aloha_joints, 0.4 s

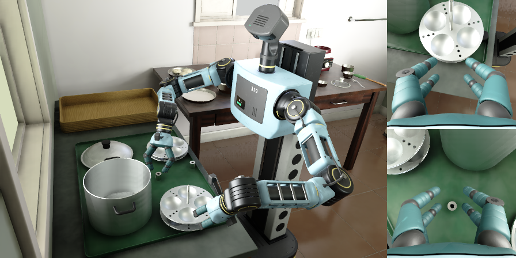R joints 63 33 -73 107 -121 64 -72, 508 7 65, 35 45 -82, 79 -61 1, 40, tips 19 -28 131, 19 29 131, -19 29 131, -19 -28 131. L joints 35 62 -20 87 -80 96 -163, 478 340 106, 4 -58 -82, -100 -7 0, 50, tips 19 33 131, 19 -33 131, -19 -33 131, -19 33 131. Torso joints 587. Base. Camera 848 902 767, -41 -77 -49, -89 45 4
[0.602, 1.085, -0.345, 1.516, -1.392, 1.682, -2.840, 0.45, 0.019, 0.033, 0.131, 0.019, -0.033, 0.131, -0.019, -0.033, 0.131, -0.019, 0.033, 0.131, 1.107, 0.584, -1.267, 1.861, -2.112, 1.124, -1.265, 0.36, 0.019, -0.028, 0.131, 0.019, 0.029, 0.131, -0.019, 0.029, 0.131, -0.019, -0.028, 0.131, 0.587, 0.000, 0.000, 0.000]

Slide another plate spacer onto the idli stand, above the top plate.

[0.602, 1.085, -0.345, 1.516, -1.392, 1.682, -2.840, 0.45, 0.019, 0.033, 0.130, 0.019, -0.034, 0.131, -0.019, -0.033, 0.131, -0.019, 0.033, 0.131, 1.070, 0.579, -1.290, 1.828, -2.138, 1.078, -1.280, 0.07, 0.019, -0.010, 0.127, 0.019, 0.006, 0.126, -0.019, 0.006, 0.126, -0.019, -0.006, 0.126, 0.587, 0.000, 0.000, 0.000]
